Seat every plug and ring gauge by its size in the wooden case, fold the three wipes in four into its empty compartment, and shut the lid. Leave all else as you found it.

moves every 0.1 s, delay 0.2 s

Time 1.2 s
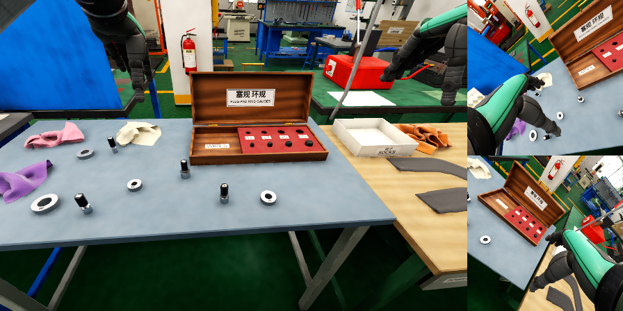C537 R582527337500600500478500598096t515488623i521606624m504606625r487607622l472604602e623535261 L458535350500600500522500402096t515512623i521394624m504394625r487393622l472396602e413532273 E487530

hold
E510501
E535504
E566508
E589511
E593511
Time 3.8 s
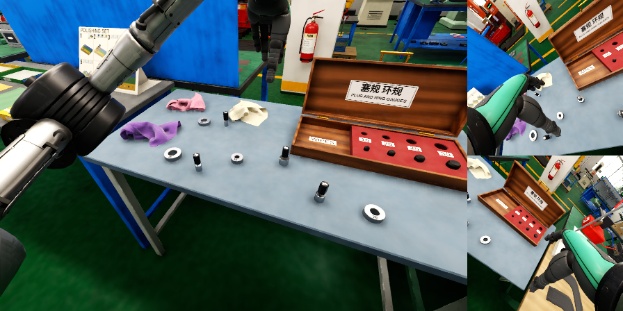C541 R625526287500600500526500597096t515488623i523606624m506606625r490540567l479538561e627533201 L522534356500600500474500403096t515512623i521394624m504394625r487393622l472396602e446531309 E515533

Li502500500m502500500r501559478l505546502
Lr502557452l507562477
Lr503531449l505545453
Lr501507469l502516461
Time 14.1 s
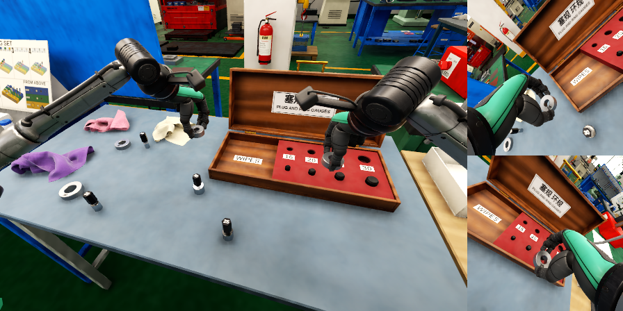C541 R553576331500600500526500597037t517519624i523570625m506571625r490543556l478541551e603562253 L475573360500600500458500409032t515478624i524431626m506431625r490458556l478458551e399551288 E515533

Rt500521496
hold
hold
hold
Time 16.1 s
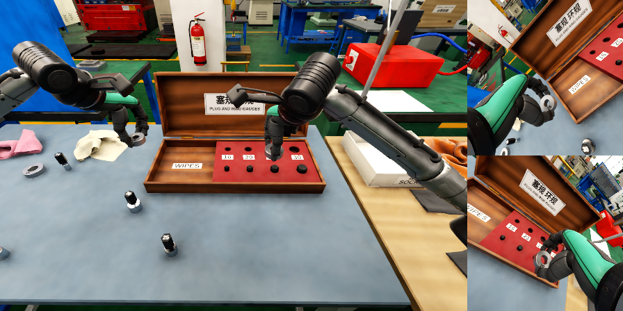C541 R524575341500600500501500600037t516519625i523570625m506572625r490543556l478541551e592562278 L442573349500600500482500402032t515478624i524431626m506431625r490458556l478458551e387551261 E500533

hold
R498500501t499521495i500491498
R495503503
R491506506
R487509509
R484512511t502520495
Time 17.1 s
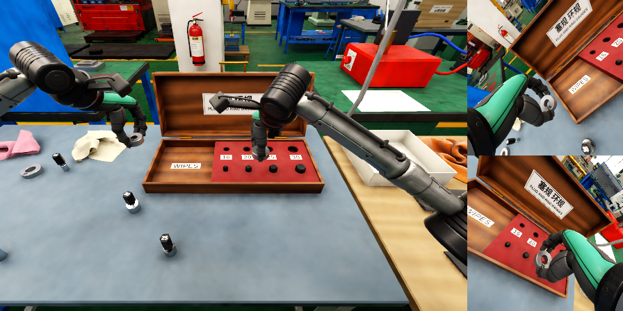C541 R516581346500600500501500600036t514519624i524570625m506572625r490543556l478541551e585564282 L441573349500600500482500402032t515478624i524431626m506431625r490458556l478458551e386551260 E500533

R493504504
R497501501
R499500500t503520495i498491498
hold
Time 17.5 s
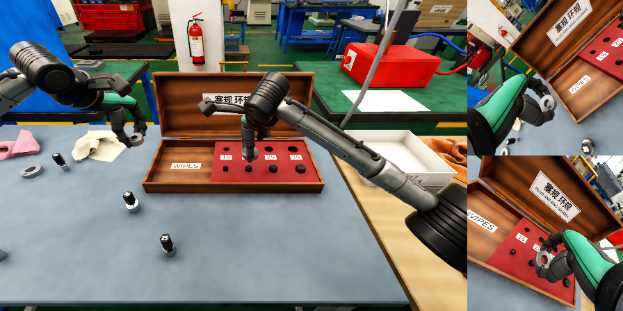C541 R512585350501600500501500600036t514519624i524570625m506572625r490543556l478541551e580564283 L441573349500600500482500402032t515478624i524431626m506431625r490458556l478458551e386551260 E500533

hold
R500502499
R500506499
R500511500
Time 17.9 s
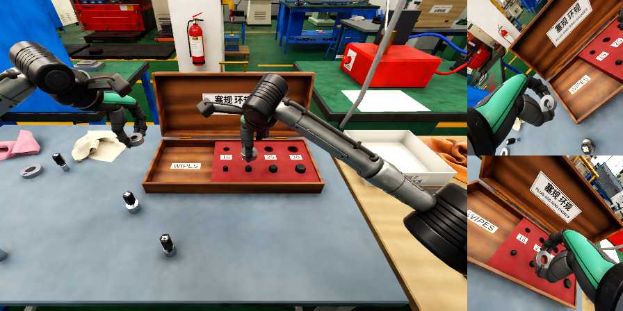C541 R511585350500600500501500600037t515519624i524570625m506572625r490543556l478541551e580565283 L441573349500600500482500402032t515478624i524431626m506431625r490458556l478458551e386551260 E500533

R501516500
R500518500500501501500
R500516499
R500512499500500500500
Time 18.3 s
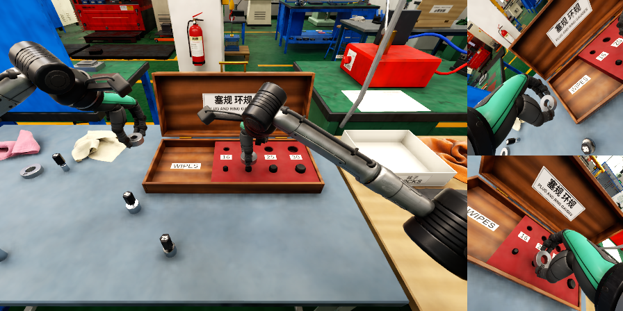C541 R511590350500600500501500600037t515519624i523570625m506572625r490543556l478541551e581567282 L441573349500600500482500402032t515478624i524431626m506431625r490458556l478458551e386551260 E500533

R500508500
R500506500
R500505499
R500504500
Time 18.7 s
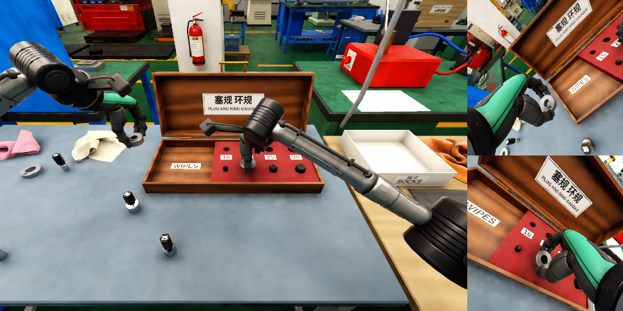C541 R511596350500600500501500600037t515519624i523570625m506572625r490543556l478541551e581569281 L441573349500600500482500402032t515478624i524431626m506431625r490458556l478458551e386551260 E500533

R500502500
hold
hold
hold
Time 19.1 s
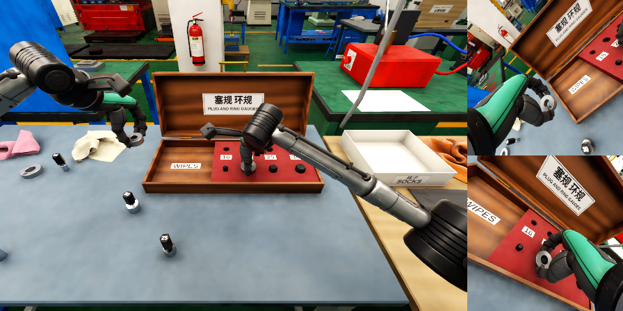C541 R511599350500600500501500600037t515519624i523570625m506572625r490543556l478541551e581570280 L441573349500600500482500402032t515478624i524431626m506431625r490458556l478458551e386551260 E500533

Rt501511498i500495499m500494498
Rt500501500i500499500m500499500
Rt500499500i500501500m500501500
Rt500499500i500502500m500502500
Rt500499500i500503500m500502500
Rt500498500i500503500m500503500
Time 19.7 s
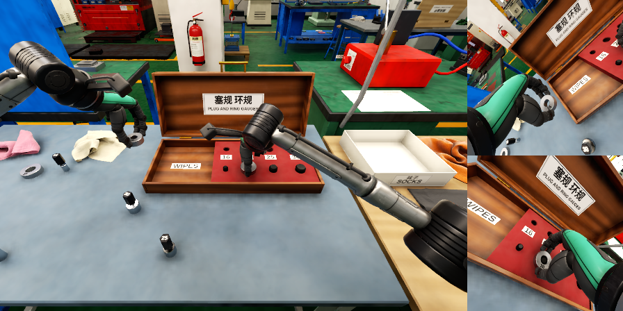C541 R511599350500600500501500600040t515517624i524570625m506573625r490543556l478541551e581570280 L441573349500600500482500402032t515478624i524431626m506431625r490458556l478458551e386551260 E500533

R500500500t500497500i500503500
Rt500499500i500504500m500502500r500499502l500499501
Rm500502500r500498504l500499503
Rt500501500r500498507l501498507
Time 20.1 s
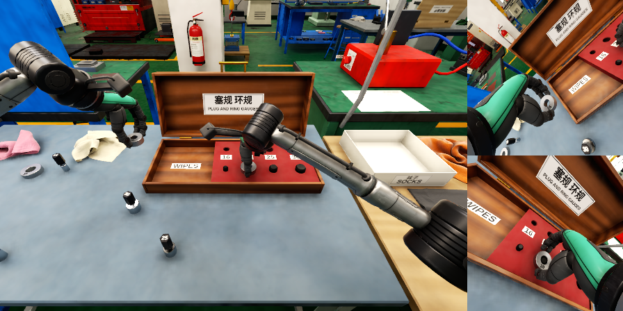C541 R511598350500600500501500600046t515514624i524574625m506576625r490543556l478541551e581570280 L441573349500600500482500402032t515478624i524431626m506431625r490458556l478458551e386551260 E500533

Ri500501500
hold
Rr500500502l500500502
Rr500500502l500500502
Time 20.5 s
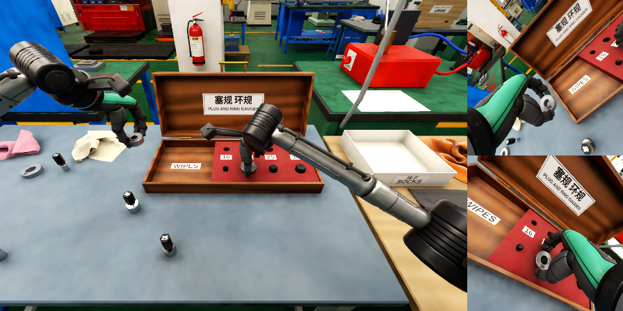C541 R511599350500600500501500600047t515515624i524577625m506578625r490541563l479539557e581570280 L441573349500600500482500402032t515478624i524431626m506431625r490458556l478458551e386551260 E500533

Rr500500502
R500498499r500500502
R500494499 L502499500
R500488500e501493504 L504499499
R500480500 L506499499
R503476499 L508499499
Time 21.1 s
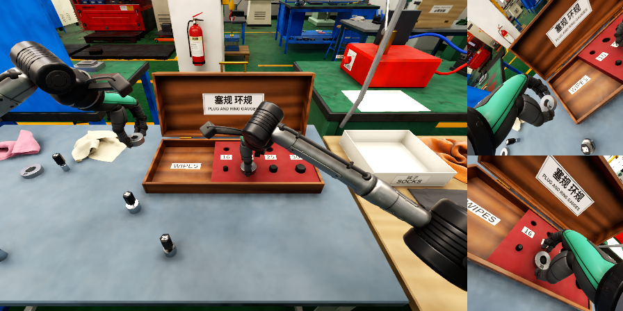C541 R511596350500600500501500600047t515515624i524577625m506578625r490540566l479539559e581569281 L442573349500600500482500402032t515478624i524431626m506431625r490458556l478458551e387551261 E500533

R507475497 L509499500
R516478495 L510499500
R526482491 L510499499
R535485489 L512500499t501481496i499511497m500511496r500499500
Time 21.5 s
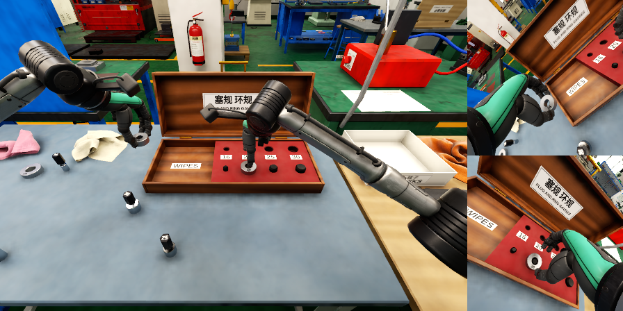C541 R513587350500600500501500600047t515515624i524577625m506578625r490540566l479539559e582566282 L445573349500600500482500402032t515478624i524431626m506431625r490458556l478458551e388551262 E500533

R539486487 L517501499
R540487487e533492482 L523503500
R541487487 L531505501
R541487487 L536507502
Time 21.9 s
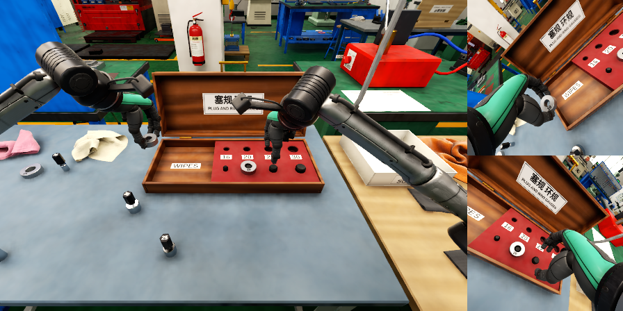C541 R528580345500600500501500600047t515515624i524577625m506578625r490540566l479539559e593564277 L451574348500600500482500402032t515478625i524431625m506431625r490457556l478458551e390553265 E500533

R540488487 L538508501t502479495m499510496
R540487487 L538508501
R540487487 L538508501
R540487487 L539507501
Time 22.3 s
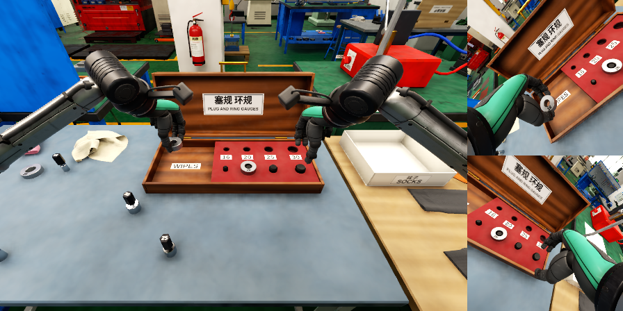C541 R546575339500600500501500600047t515515624i524577625m506578625r490540566l479539559e607561268 L467577349500600500482500402032t515478625i525432625m506431625r490457556l478458551e398556272 E500533

R541487487 L539507501e525502517
R540487487 L538507501
R538487487 L536507501
R531489489 L530506501500501500500
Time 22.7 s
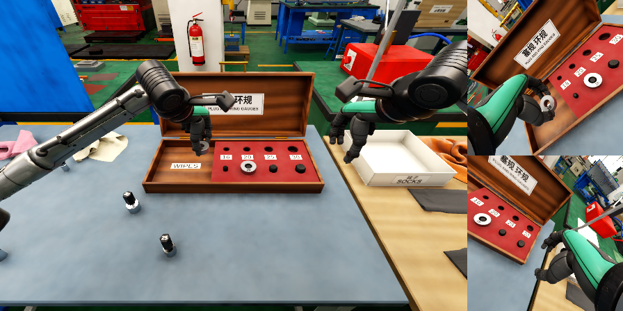C541 R564569333500600500501500600047t515515624i524577625m506578625r490540566l479539559e618555255 L484581350500600500482500402032t515478625i524432625m506431625r490457556l478458551e409558280 E500533

R522493493e511484479 L521504500
R512496496e506488488 L512502500
hold
hold
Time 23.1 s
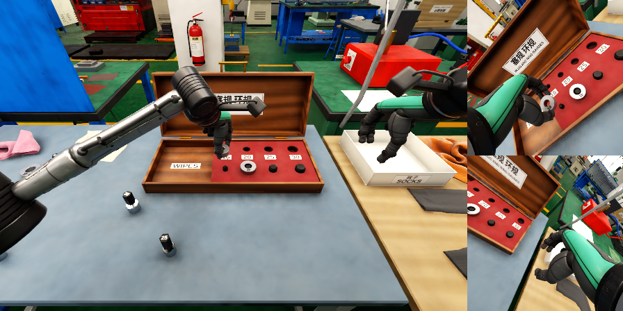C541 R576566330500600500501500600047t515515624i524577625m506578625r490540566l479539559e625547243 L495583350500600500481500402032t515478625i524432625m506431625r490457556l478458551e418559285 E500533

hold
hold
L500501499
L500505499
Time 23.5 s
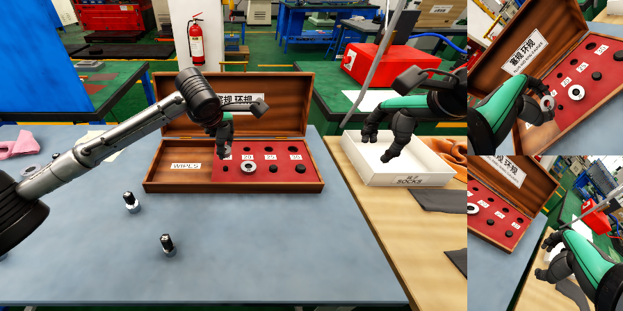C541 R576565329500600500501500600047t515515624i524577625m506578625r490540566l479539559e626546242 L496583350500600500481500402032t515478625i524432625m506431625r490457556l478458551e419559285 E500533

L500511500
L501515500500499500500
L501517500
L501518499
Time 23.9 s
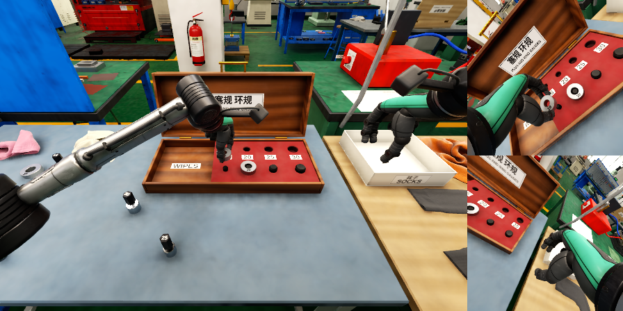C541 R576565329500600500501500600047t515515624i524577625m506578625r490540566l479539559e626546242 L496587350500600500481500402032t515478625i524432625m506431625r490457556l478458551e419560284 E500533

L500516500
L500513500
L500509500
L500506499
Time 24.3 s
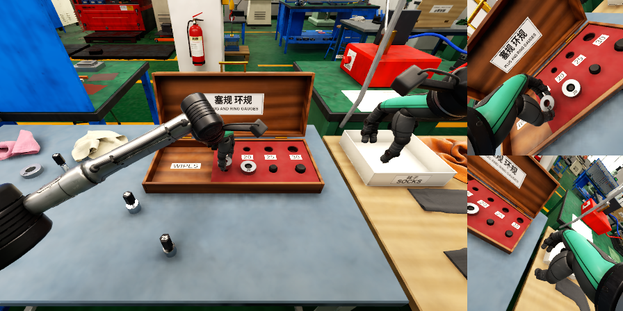C541 R576565329500600500501500600047t515515624i524577625m506578625r490540566l479539559e626546242 L497595350500600500482500402032t515478625i524432625m506431625r490457556l478458551e419564283 E500533

L500505499
L500506500i498510497m501509497
L500504501
L500501500
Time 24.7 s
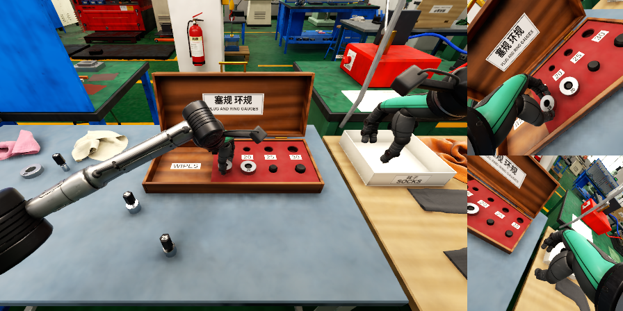C541 R576565329500600500501500600047t515515624i524577625m506578625r490540566l479539559e626546242 L497598350500600500482500402032t515478625i524432625m506431625r490457556l478458551e419565282 E500533

L499500500
hold
hold
Lt500489498i499505499m500504499
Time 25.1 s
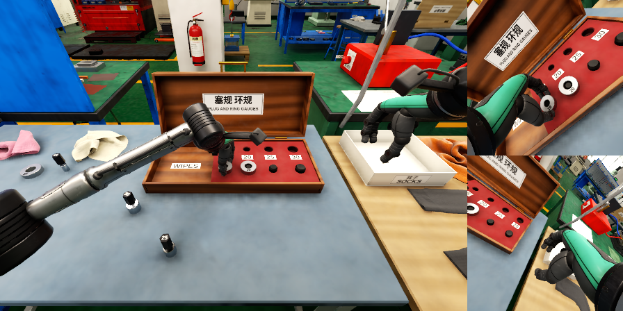C541 R576565329500600500501500600047t515515624i524577625m506578625r490540566l479539559e626546242 L497598350500600500482500402032t516478625i524432625m507431625r490457556l478458551e419566282 E500533

L500500500t499500500i500501500m500501500
Lt500501500i500499500m500499500
Lt500501500i500498500m500498500
Lt500501500i500498500m500498500
Lt500502500i500497500m500497500
Lt500504500i500497500m500497500
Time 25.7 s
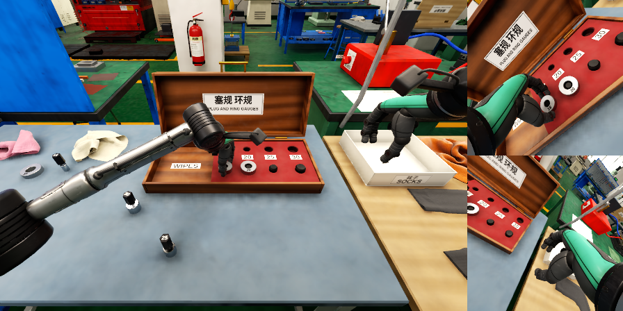C541 R576565329500600500501500600047t515515624i524577625m506578625r490540566l479539559e626546242 L497599350500600500482500402037t515481625i525429625m507429625r490457556l478458551e419565282 E500533

Lt500503500i500497500m500497500
Lt500500499r500502503l500500503
Li499499500r500502507l500501504
Lt500498500i499499500r500502506l501502506
Lr500500502l501501503
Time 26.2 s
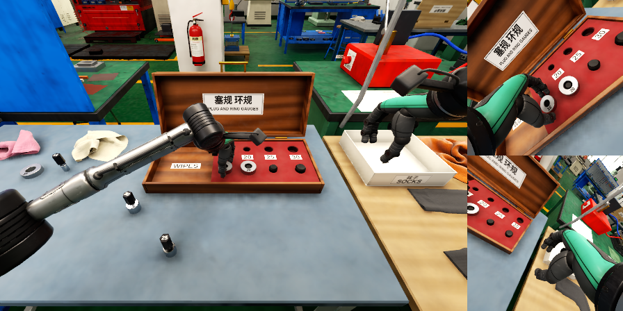C541 R576565329500600500501500600047t515515624i524577625m506578625r490540566l479539559e626546242 L497599350500600500482500402043t515484625i525426625m507426625r490458557l478458552e419566282 E500533

Lm500499500r500500502l500500502
Lr500500502l500500502
hold
Rt500499500i500502500m501502500 L500498500t500505500i500494500m500495500r500500502
L500494500t500511500i500489500m500489500r500500502l501501501
R499500500 L500488499t500515500i500485500m500485500e499492504
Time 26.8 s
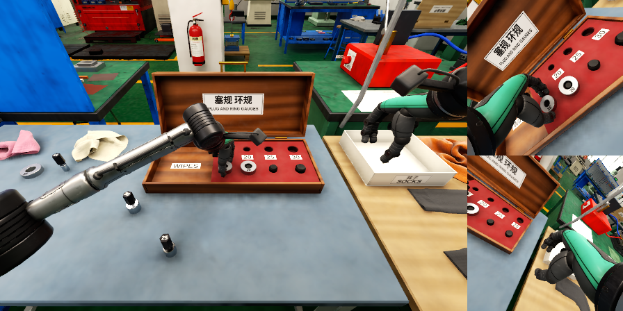C541 R576565329500600500501500600047t515515624i524577625m506578625r490540566l479539559e626546242 L497599350500600500482500402042t515482625i524425625m507424625r490460564l478460558e419566282 E500533

R497500499 L500481499t500514500i500487500m500486500
R496499499 L500476500
R495499499 L500473500
R495500499 L499473499
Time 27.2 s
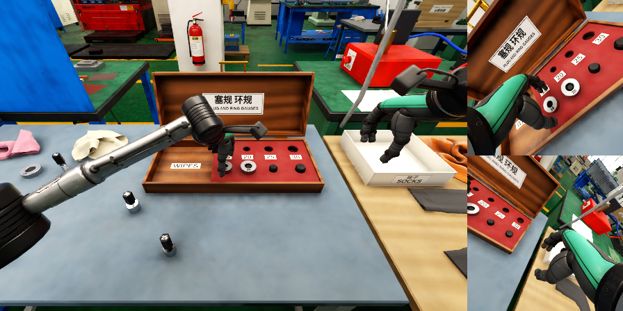C541 R576565329500600500501500600050t515515624i524579625m507580625r490540566l479539559e626546242 L497594350500600500482500402073t515497625i524409626m507409626r490460566l479461559e419563283 E500533

R496500499 L497474498
R496500499 L489478496500499501500
R495500499 L478486493500497501500
R492499498 L468493489500496500500
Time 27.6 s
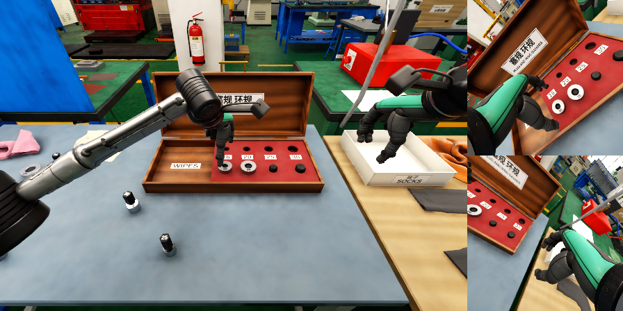C541 R574565329500600500501500600050t515515624i524579625m507580625r490540566l479539559e625547244 L496582349500600500482500402080t515501625i524406625m507405625r490460566l479461559e419559285 E500533

R488499497 L461496487500496500500
R482500495500499500500 L458498486500496500500e466497479
R475500493 L458499486499496500500
R469501491500498500500 L458498486499495500500
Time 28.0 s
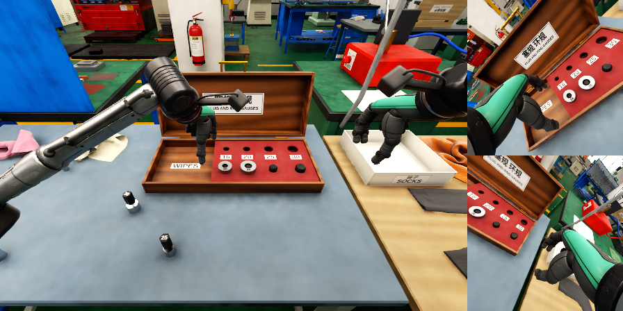C541 R570565328500600500501500600050t515515624i524579625m507580625r490540566l479539559e624548246 L483578345500600501487501401080t515501625i524406625m507405625r490460566l479461559e409558280 E500533

R466501491 L458499486500495500500
R465501490500498500500 L458499486500496500500
R464501489499498500500 L458499486499496500500
R464501489499498500500 L459498486499495500500
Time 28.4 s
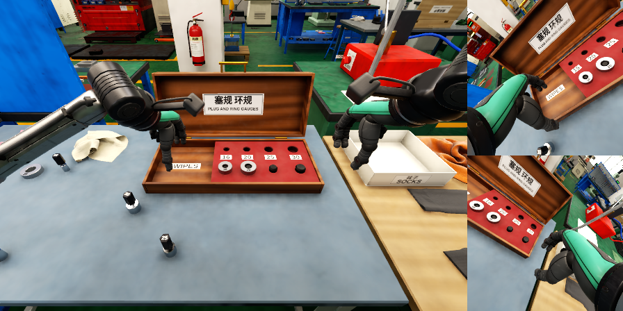C541 R558566325500600500499500600050t515515624i524579625m507580625r490540566l479539559e620552253 L465578339500600501494501400080t515501625i524406625m507405625r490460566l479461559e395557269 E500533

R464501490500498500500 L459498486500495501500
R464501490500498500500 L458498486500496501500
R465501490500498500500e479502524 L458498486499496500500
R464501489500498500500e482493522 L458498486499495500500e481473461
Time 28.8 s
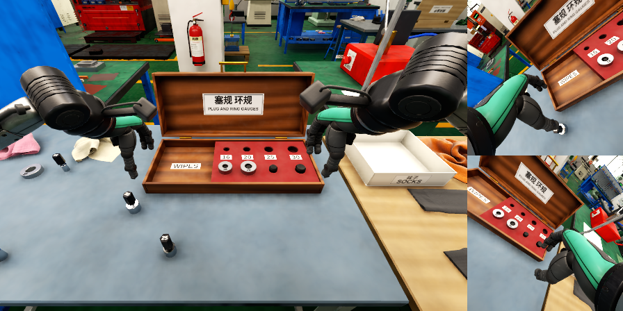C541 R542567320500600500496500600050t515515624i524579625m507580625r490540566l479539559e612557264 L447577333500600501501501400080t515501625i524406625m507405625r490460566l479461559e384552255 E500533

R464501489500498500500e483486522 L459499486500495500500
R465500490500497500500e484482521 L459498486500496500500
R465501489e480481522 L458499485500496500500
R465501490500498500500e479479521 L458497486500495500500
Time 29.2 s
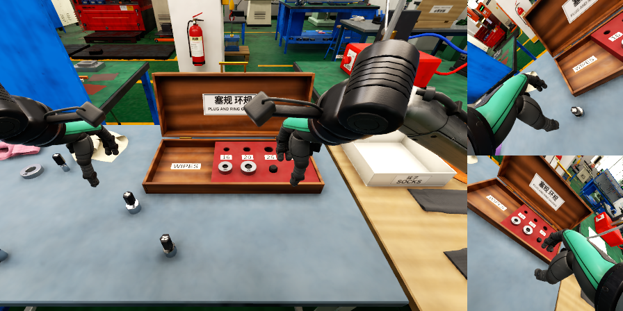C541 R526567316500600500493500600050t515515624i524579625m507580625r490540566l479539559e603555274 L428577327500600500508500400080t515501625i524406625m507405625r490460566l479461559e375541238 E500533

R465502490e479478519 L459498486500495500500
R467503490500499500500e477482517 L458499486500495500500
R470504490500499500500e478484515 L458498486500496500500
R473506490e479488513 L458498486500496500500
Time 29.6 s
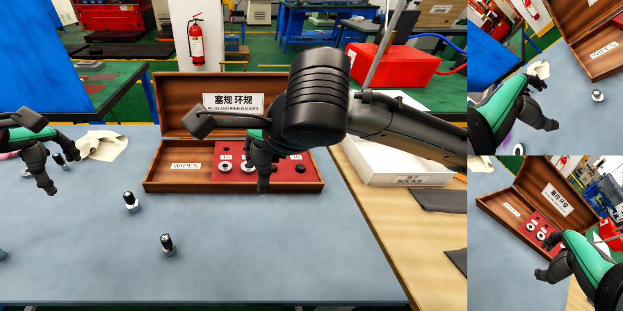C541 R511568312500600500490501600050t515515624i524579625m507580625r490540566l479539559e594546283 L410576321500600500515500401080t515501625i524406625m507405625r490460566l479461559e373527221 E500533

R474506490e478491511 L459498486500495500500
R475507491e478489509 L459498486500495501500
R475508491e478490509 L458499486500496501500
R475508490e476497508 L458499486500496500500
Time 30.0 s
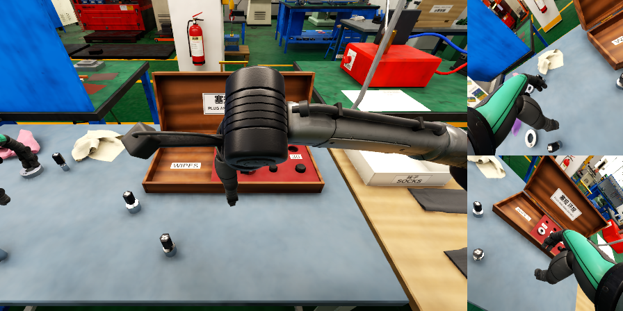C541 R498570307501600499489501599050t515515624i524579625m507580625r490540566l479539559e584540289 L392576315500600500521500402080t515501625i524406625m507405625r490460566l479461559e376517209 E500533

R475508490e475498507 L459499486500495500500
R475507491e475490506 L462502487500495500500
R476508491e475486505 L467508487499496500500
R476508491500501501500e474484503 L471512488500496500500
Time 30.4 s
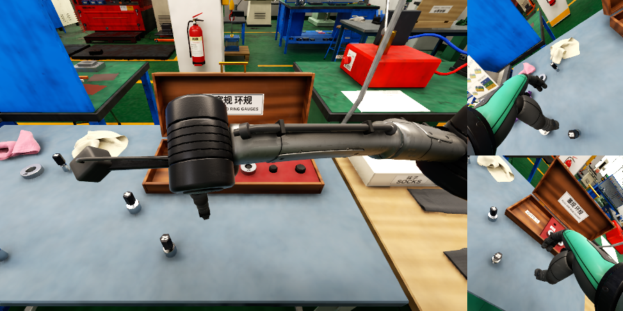C541 R487574303501600499489501599050t515515624i524579625m507580625r490540566l479539559e573537292 L374575309500600500528501404080t515501625i524406625m507405625r490460566l479461559e379512202 E500533

R476508490e474488502 L473516489500496500500
R476507491 L476518490500496500500
R478507492500500500500 L477518490500496501500
R483505493 L481515492500497501500
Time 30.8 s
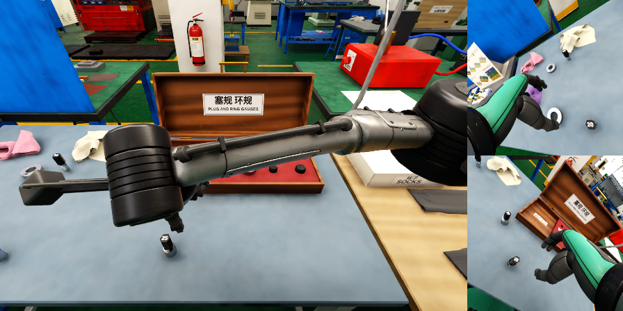C541 R476578299500600499490501600050t515515624i524579625m507580625r490540566l479539559e562531294 L360581304500600500534500406080t515501625i524406625m507405625r490460566l479461559e380512199 E500533

R489503495 L487510494500498500500
R494502498 L493505497
R498501499
hold
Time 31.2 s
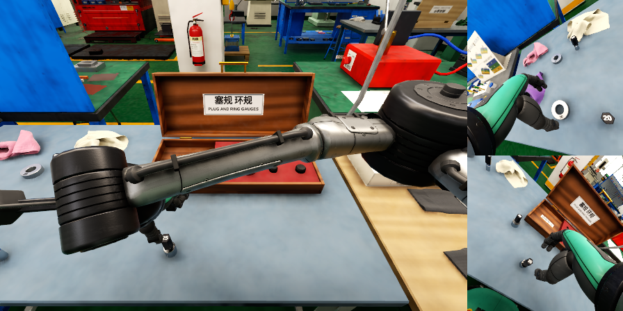C541 R469580296500600499491501600050t515515624i524579625m507580625r490540566l479539559e554532294 L352587301500600500538500407080t515501625i524406625m507405625r490460566l479461559e380513199 E500533

hold
hold
R500502500t500503500i500497500m500498500 L500503500t500498500i500502500m499503500
R500506499t500505500i500495500m500495500 L500507499i500501500m499501500
R499512499501501500500t500505500i500495500 L499513499t500491501i500504501m500504500r500500498l500500499
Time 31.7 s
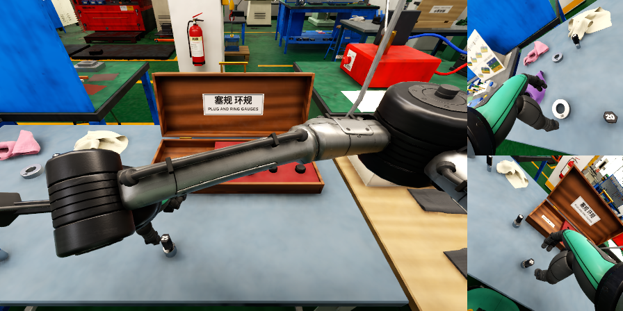C541 R468580296500600499490501600050t515515624i524579625m507580625r490540566l479539559e553533294 L351588301500600500538500408080t515501625i524406625m507405625r490460566l479461559e379513199 E500533

R499517499t500504500i500496500m500495500 L499518500t499500500i500501500m500501500r501500500l500500501
R498520500i500499500m500499500 L499521500t500494500i500504500m500504500r500500499l500500499
R498520500t501509498i499496499m499496499r500500498l500500499 L500522500t500502499i500499499m500500499r500500501l500500501
R499519500t500501500i500499500m500499500r499500500l501500500e497505500 L500521499t500497500i500501500m500503500l501500500
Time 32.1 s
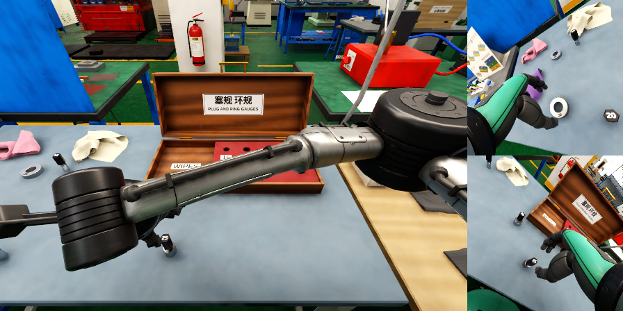C541 R468585296500600500491500600039t515520624i524574625m507574625r490540566l479539559e552535294 L351593300500600500538500408072t515496625i524409626m506409625r490460565l479461559e379514201 E500533

R500516500500501500500t500506499i500496500m500496500r500500499l500500499 L500519499t500503500i500498500m500499500l500500501
R501515500t499497501i500501501m500501501r500500501l500500501 L500517500
R500513499 L500514500m500498500
R500510499t500496501i500502500 L500510500
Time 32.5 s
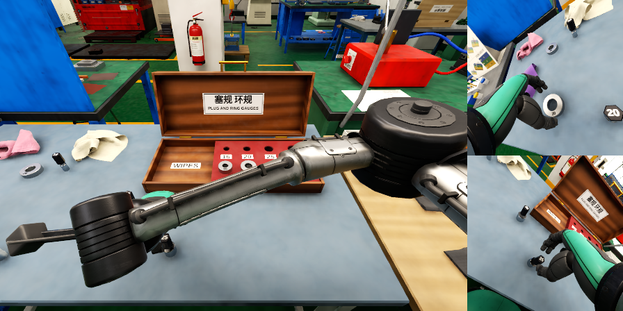C541 R467593296500600500492500600032t515524624i524571625m506571625r490540565l479539559e551537294 L351602300500600500538500407070t515495625i524410626m506410625r490460566l479461560e377515204 E500533

R500506500 L500506500
hold
hold
hold
